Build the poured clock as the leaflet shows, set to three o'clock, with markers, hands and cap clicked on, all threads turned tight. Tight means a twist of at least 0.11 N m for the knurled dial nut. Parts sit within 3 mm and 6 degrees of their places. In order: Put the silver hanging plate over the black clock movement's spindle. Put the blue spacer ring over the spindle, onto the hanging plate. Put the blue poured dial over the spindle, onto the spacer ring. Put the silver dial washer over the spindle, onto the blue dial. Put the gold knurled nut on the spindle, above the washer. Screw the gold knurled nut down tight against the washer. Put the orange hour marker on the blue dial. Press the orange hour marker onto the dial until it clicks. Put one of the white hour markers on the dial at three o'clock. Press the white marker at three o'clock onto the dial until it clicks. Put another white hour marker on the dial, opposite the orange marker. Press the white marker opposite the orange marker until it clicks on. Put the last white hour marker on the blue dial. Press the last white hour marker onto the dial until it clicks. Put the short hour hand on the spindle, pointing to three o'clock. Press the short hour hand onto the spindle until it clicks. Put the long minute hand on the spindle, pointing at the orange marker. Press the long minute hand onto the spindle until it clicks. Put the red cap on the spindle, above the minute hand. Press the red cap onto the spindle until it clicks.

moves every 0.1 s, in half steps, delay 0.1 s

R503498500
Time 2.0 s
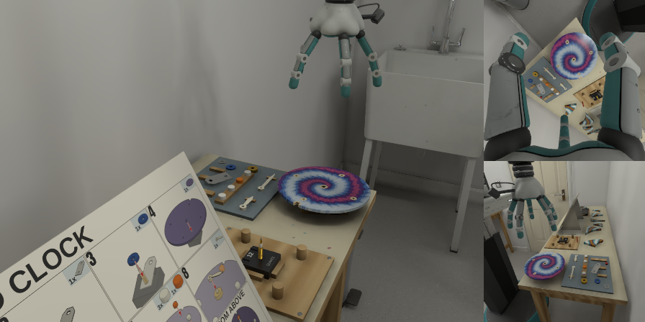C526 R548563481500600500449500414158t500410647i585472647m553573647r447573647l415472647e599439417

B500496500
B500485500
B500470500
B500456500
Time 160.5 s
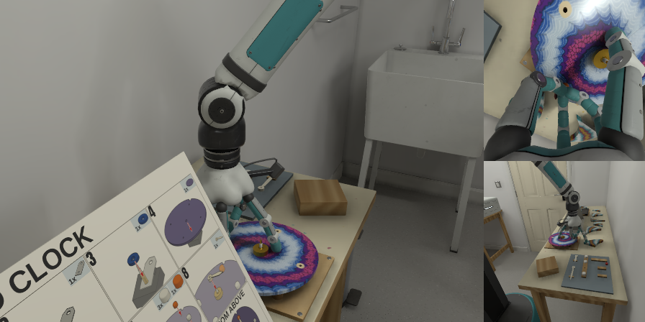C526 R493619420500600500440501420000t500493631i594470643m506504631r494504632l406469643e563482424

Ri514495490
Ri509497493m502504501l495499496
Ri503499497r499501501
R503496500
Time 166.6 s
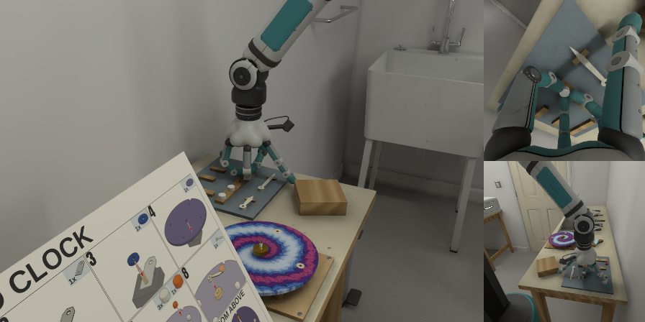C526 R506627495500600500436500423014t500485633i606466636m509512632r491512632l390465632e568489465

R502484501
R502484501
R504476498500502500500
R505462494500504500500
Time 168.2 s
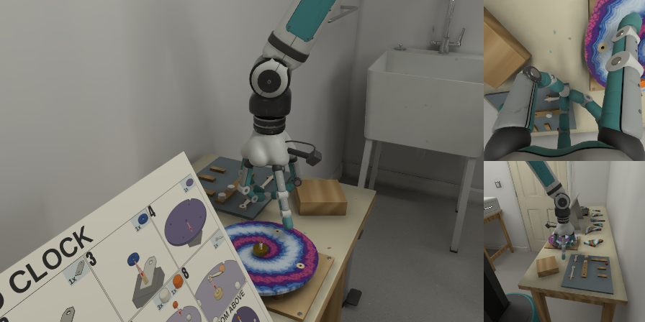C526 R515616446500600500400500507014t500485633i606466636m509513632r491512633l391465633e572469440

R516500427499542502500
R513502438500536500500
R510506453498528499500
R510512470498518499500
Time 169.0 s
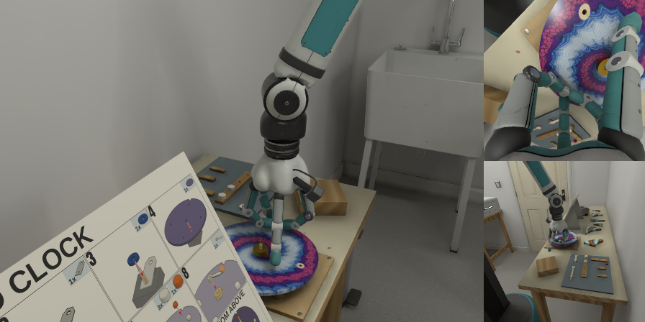C526 R518619428500600500409500542014t500485633i606466636m509513632r491512633l392465633e571469428

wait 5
R502500501
R502504501
R503508502
R504510501
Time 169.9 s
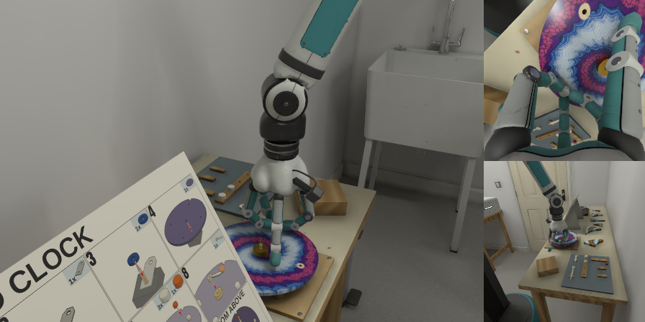C526 R518619428500600500409500541014t500485633i606466636m509513632r491512633l391465633e571469428

R503510500
hold
hold
hold
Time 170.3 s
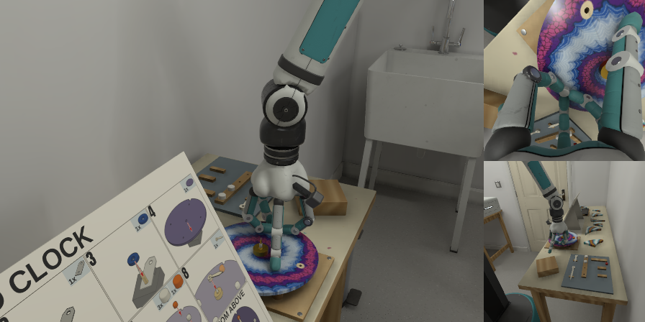C526 R518622428500600500409500541014t500485633i606466635m509513632r491512633l391465633e570471428

Rr502499498
hold
hold
Ri500499500r500499500
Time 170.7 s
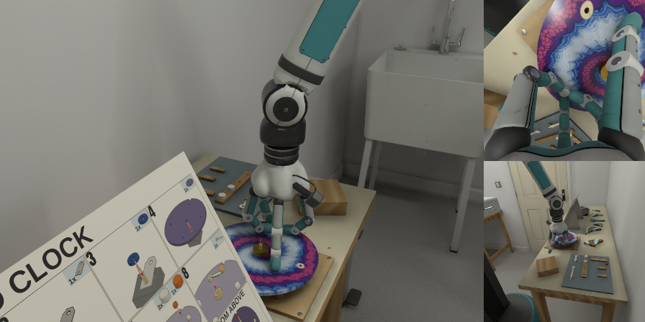C526 R518622428500600500409500541014t500485633i606466635m509513632r492512632l391465633e570471429

Rt500499500i501500500r499500501
Rm500501500
Rt500499500m501501500r499501500
Rt500499500m501502500
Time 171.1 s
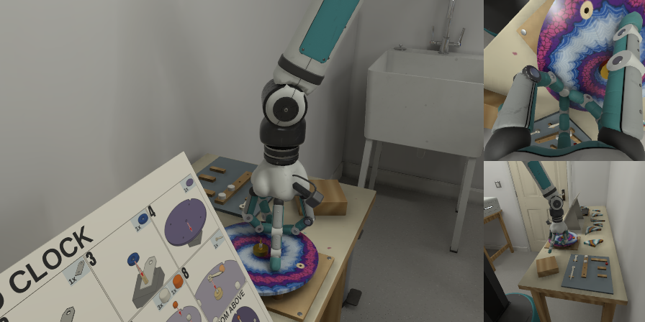C526 R518622428500600500409500541015t500484633i606466635m509513632r491512633l392465633e570471429

Rt500498500m501502500r499502500
Rt500497500m502503500r498503500
Rm501502500
Rm501501500
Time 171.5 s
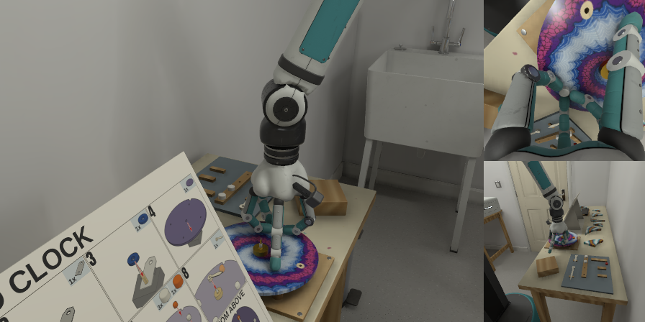C526 R518622428500600500409500541019t500482633i606466635m510515632r490514633l391465633e570471429

hold
R502488501
R502470501
R503466502i502499498l499500499
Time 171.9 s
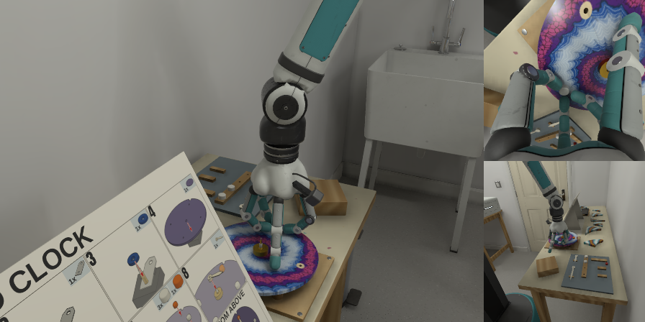C526 R518620428500600500409500541022t500481633i606466636m511516632r489516633l392465633e570470429

Ri505498496l497499497
Ri504498496
R501498498
Ri504499497
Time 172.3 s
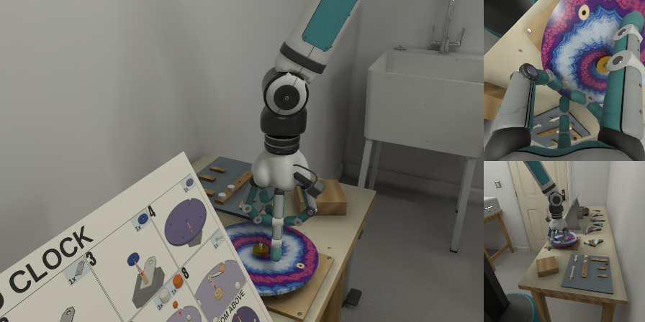C526 R518617428500600500409500541022t500481633i607465635m511516632r489516633l392465633e572467429

hold
Ri503499497
Ri504499497
Ri504498496
Ri504498497
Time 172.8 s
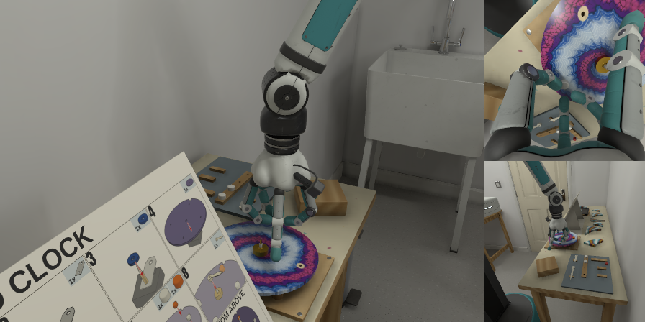C526 R518617428500600500409500541022t500481633i607465634m511516632r489516633l392465633e572467428

Ri504499496
Ri504499496
Ri503499497
Rl496499496
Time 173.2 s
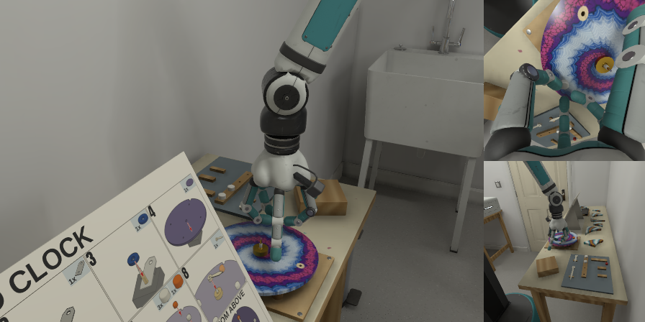C526 R518617428500600500409500541022t500481633i612464630m511516632r489516633l392465633e572467428

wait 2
Rt500504500m498497500r502497500l496498496
R502500501t500505500m498496500r503496500
Rt500505500m498496500r503495500
Rt500505500m497496500r504495499
Rt500505500m497496500r504495499
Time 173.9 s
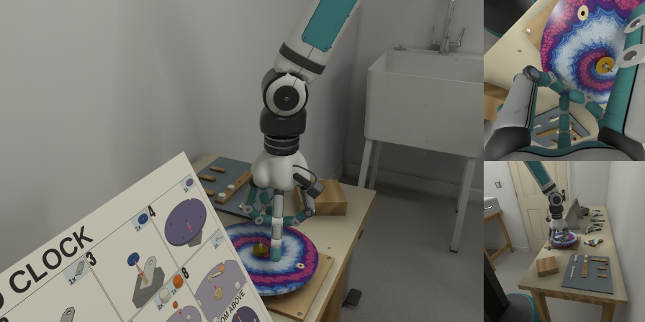C526 R518617428500600500409500541014t500486633i613463629m509513633r491512633l390464632e572468428

Rt500505500m497496500r504496500
Rt500505500m497496500r503496500
Rt500505500m496496500r504495501
Rt500505500m496495500r504495501
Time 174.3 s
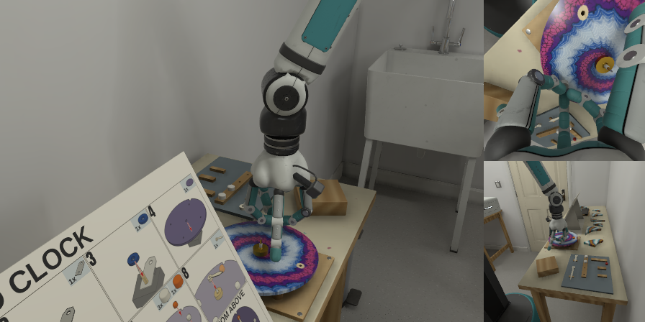C526 R518617428500600500409500541004t500491633i613463629m507509633r494508634l390464632e572468428

Rt500501499m498499498r502499498
Rt500503497i498501502m496497496r504497496l499500499
R503500502t500504497i495502505r505496497l501501501
R503504502i494502505l502501502
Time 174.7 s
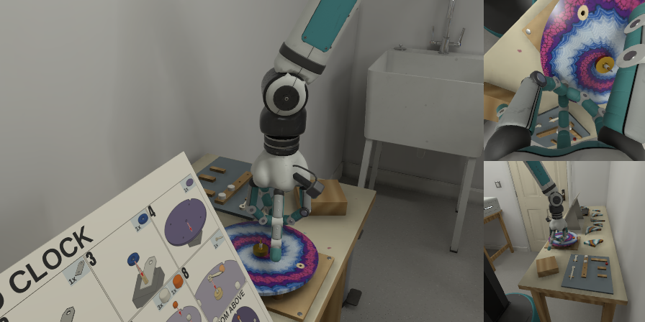C526 R518617428500600500409500541000t500494633i612464630m507506634r494505634l390464632e572468428

R503512500i494502505l502501501
R503516500i497501503l501500501
R503516500i496501503
R504520501r504498498l503501502
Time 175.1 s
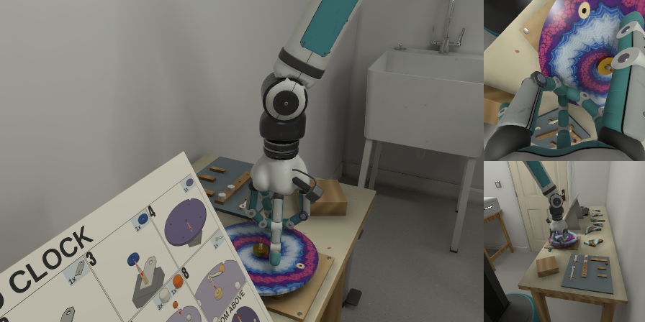C526 R518619428500600500409500541000t500494633i606466635m507506634r495504634l393465634e571469429

R506526499t500503498i498500501l501500501
R506528499t500507495i499500501m494494495r506495496
Rt500511491i497501502m491491492r509491493l503501502
R507520498t500514489i495502504m490490490r511489491l503501502
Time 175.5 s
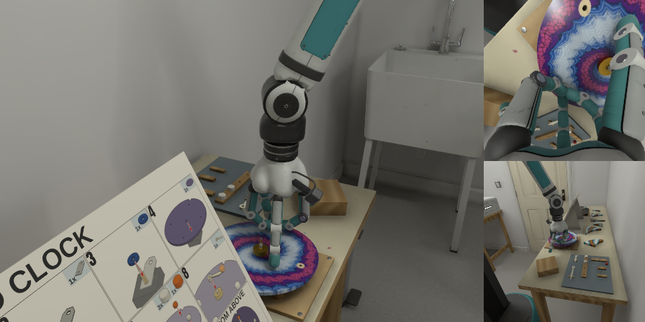C526 R517620428499600500409499541000t500494631i604466637m506505632r494504632l394465635e570470429

R507512498m490490491l504502503
R508504499t500513490i495502503l506502504
R507498498i497501502l506502504
R506496499t500513489l506502504
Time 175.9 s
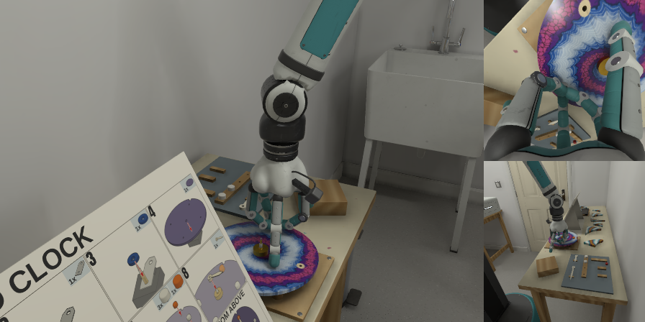C526 R518620428500600500409500541000t500495632i597468641m506504632r494504633l400468639e571470429

R506496499i497501501l505502503
Ri498501501l504501502
Ri498501501m490491489
Ri497501502l503501501
R503498502t500511489i498500501m492492490r509491490l500500499
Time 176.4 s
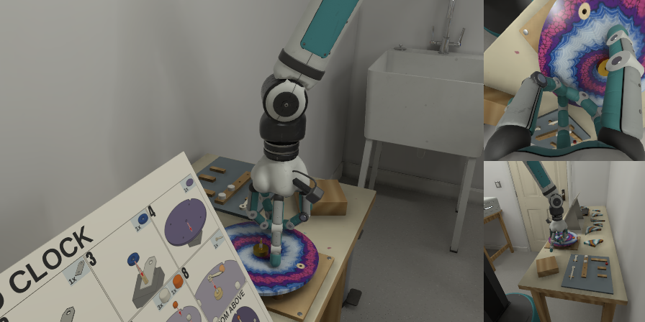C526 R518619428500600500409500541000t500495633i595469643m506504633r495503634l406470643e571469428

Rt500501495i507497495m497500495r503500495l491497495
Rt500489499i511496493m504509498r496510498l484495490
Rt500485500i517495488m506512500r494513499
Rt500487502l491497493
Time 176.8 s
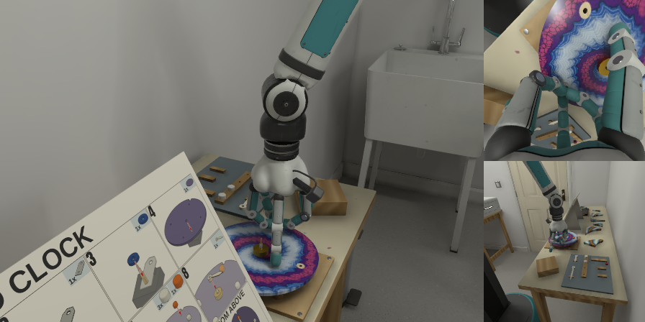C526 R518619428500600500409500541001t500492630i599467640m507506631r494505632l399467639e571469429

Rl494498495
Ri504499496l495498496
Rl497499497
R503496500i502499498
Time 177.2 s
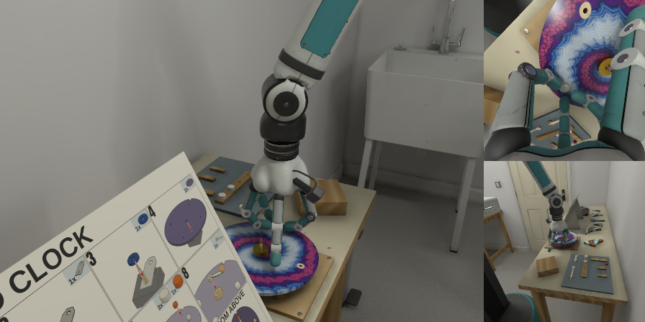C526 R518619428500600500409500541024t500480632i611464631m512516633r489516632l389464631e571469429

R503492500t500501500m499500500r500499500
R502488501i504499496l499500499
R503486502i502499498
R504488501
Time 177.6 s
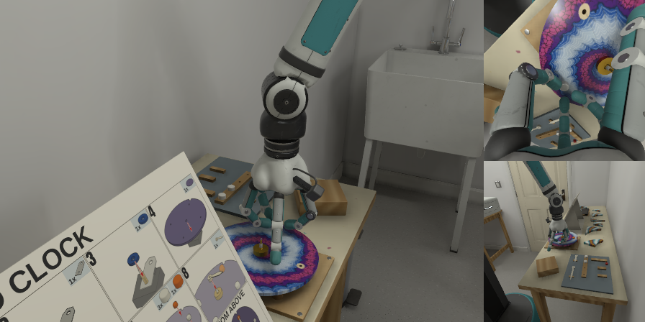C526 R518618428500600500409500541024t500480632i612464630m512516633r488516632l388463630e571468428

R503492500
hold
hold
hold
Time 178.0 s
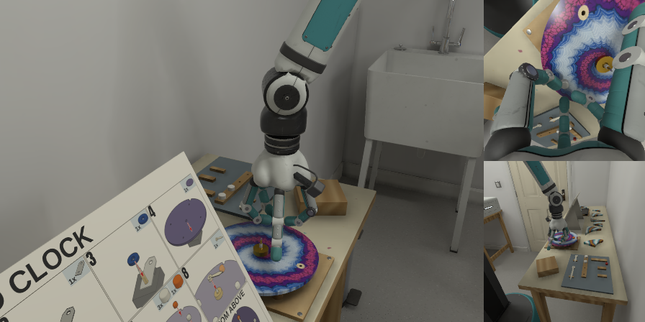C526 R518617428500600500409500541023t500480632i613463629m511516633r488516632l387464629e572467428

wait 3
R501478506500498500500m500499500
R498462513500492500500
R488472533500474500500
R477492555500458500500
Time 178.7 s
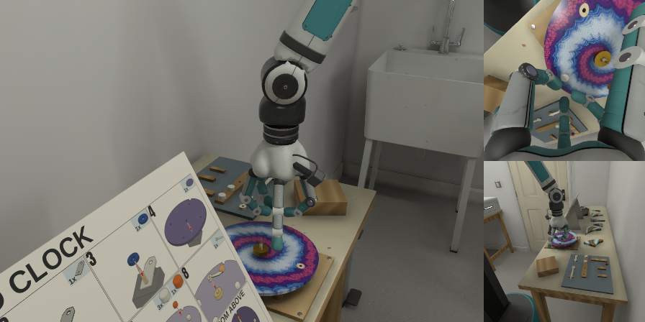C526 R517612430500600500407500537023t500480632i613463629m511516633r488516632l387464629e574465429

R471508570500448500500
R466516577500442500500
R468520578500440500500
R468518578502440501500
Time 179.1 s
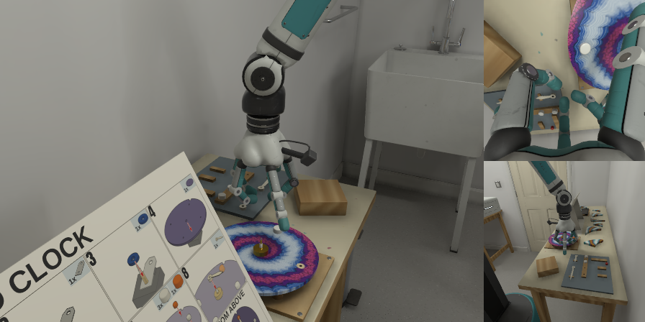C526 R510614445501600500400501497023t500480632i613463629m511515633r488516632l387464629e571469437

R469518576502440501500
R469518576502440501500
R471518573500442500500
R473516567500448500500
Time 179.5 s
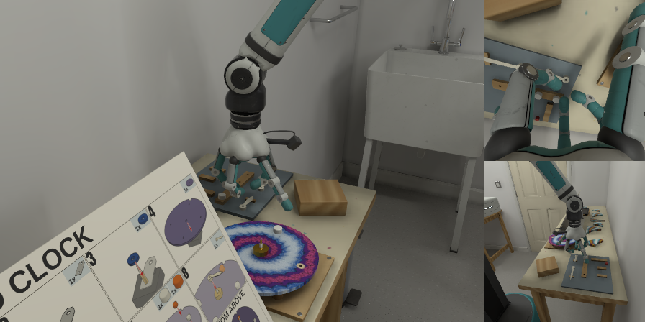C526 R503619462500600500412500453023t500480632i613463629m511515633r488516632l387464629e568477446

R476512557500456503500
R480510547500464503500
R487508538502472501500
R491504526502480501500
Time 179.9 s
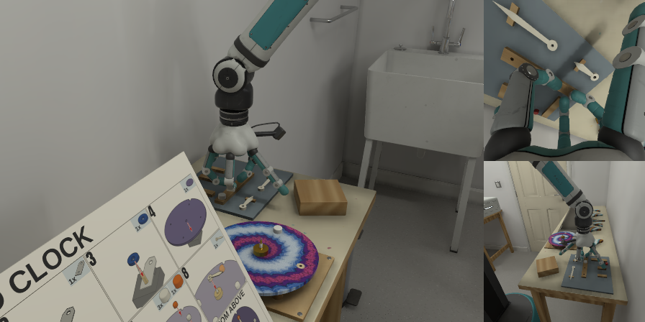C526 R497622474500600500431500428023t500480632i613463629m511515633r488516632l387464629e565485453

R498500513500490500500
R502498504
hold
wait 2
R502498501
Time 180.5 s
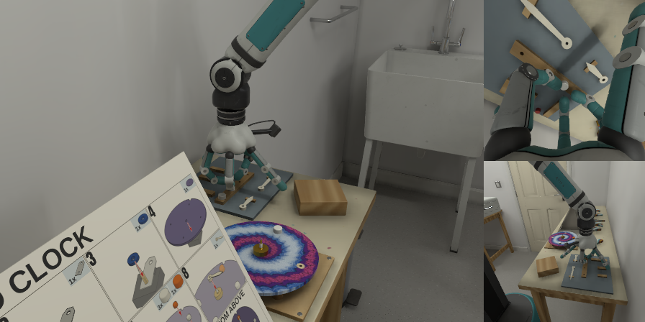C526 R496623477500600500436500423023t500480632i613463629m511515633r488516632l387464629e565488454

hold
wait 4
R502510501
R502520501500498500500
R503520500
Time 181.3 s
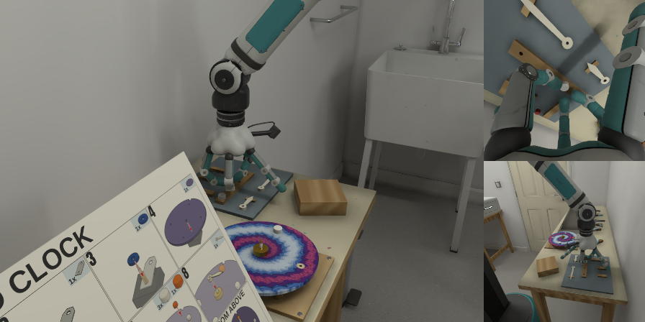C526 R496625477500600500436500423023t500480632i613463629m511515633r488516632l387464629e564488455

R503514500
R503508500
hold
Rt500501500
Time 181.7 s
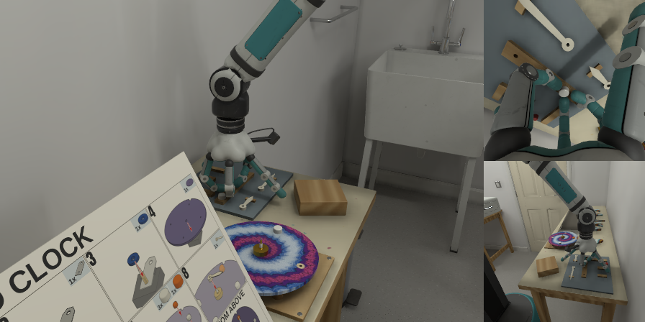C526 R496627477500600500437500423023t500481632i613463629m511515632r488516632l387464629e564491455

hold
Rm499499500r501499500
Rt500504500m497496500r503497500
hold
Rt500504500r503496500
Rt500504500m497496500r503496500
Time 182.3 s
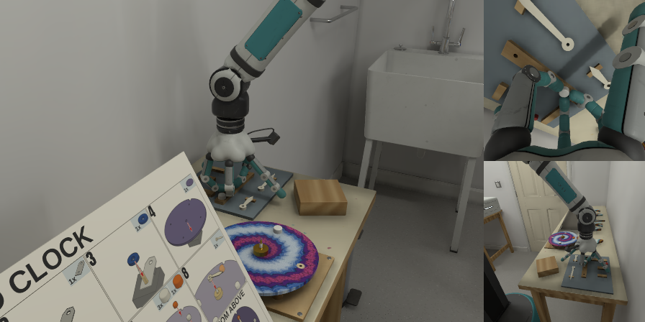C526 R496627477500600500436500423015t500484632i613463629m509512632r491513632l387464629e563491455

Rt500499500m500501500r501498500
Rt500501499i499501501m499500499r500500499l502500502
Ri498501502l504501504
Ri497501503l505502505
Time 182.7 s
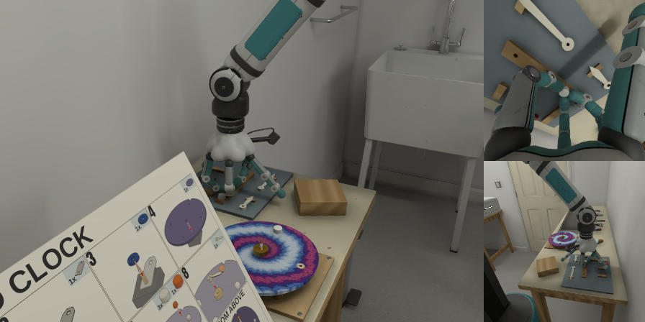C526 R496627477500600500436500423014t500485632i612464630m509512632r491512632l388463630e563491455

Ri497501503m500499500l502501502
hold
hold
R502494501
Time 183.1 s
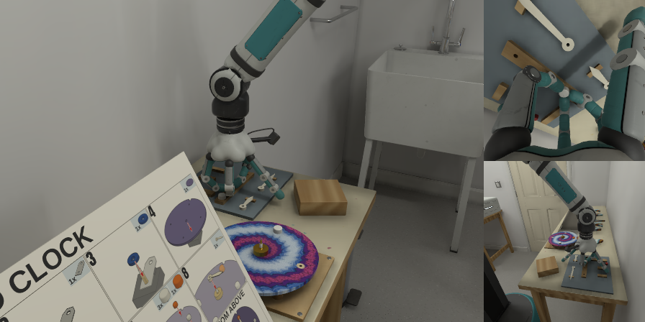C526 R496627477500600500436500423014t500485632i609465633m508512632r491513632l391465633e563491455

R502490501
R502488501
R504486501l501500500
R504484501
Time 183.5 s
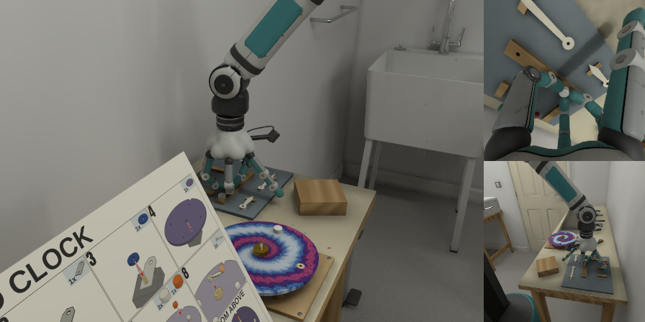C526 R496626477500600500436500423014t500485632i609465633m509512633r491513632l391465633e564490455

R504482498
R509474484
R515470466500498500500
R529474437500496500500
